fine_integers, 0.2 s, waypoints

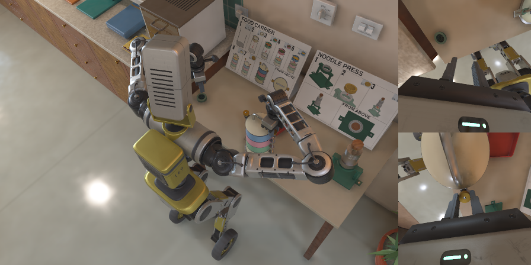R 325 -237 222, 0 0 -100, 100 -7 0, 24. L 330 160 236, 0 0 -100, -63 -78 0, 36. Base. Camera -308 -586 1341, 33 44 -83, 65 -75 -14
32464,-23704,22205,-22999,-21382,1,2449,32979,15999,23581,29582,-10482,-4,3556,0,0,0

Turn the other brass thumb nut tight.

32437,-23726,22225,-22991,-21390,1,3449,32987,15999,23585,29583,-10482,0,3556,-2,3,3
